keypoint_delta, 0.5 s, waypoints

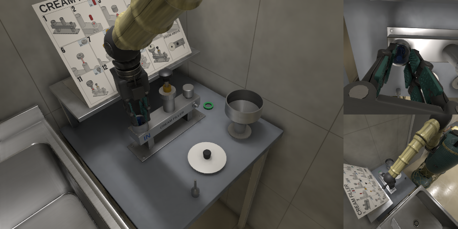R -133 509 542, 0 100 -1, 89 0 46, 26. Camera 666, -5 69 72, 100 7 0

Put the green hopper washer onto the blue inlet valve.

R583445515484499492515499508
